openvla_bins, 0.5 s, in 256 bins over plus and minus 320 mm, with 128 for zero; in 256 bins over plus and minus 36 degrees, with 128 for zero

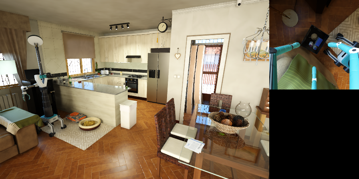R -2531 245 3112, 0 97 25, 98 6 -20, 106, tips 0 -60 199, 51 30 199, -51 30 199. Base. Camera 1762, 0 -97 -25

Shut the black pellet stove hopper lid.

133 100 131 131 131 135 155 128 128 128 128 128 128 128 128 128 128 128 128
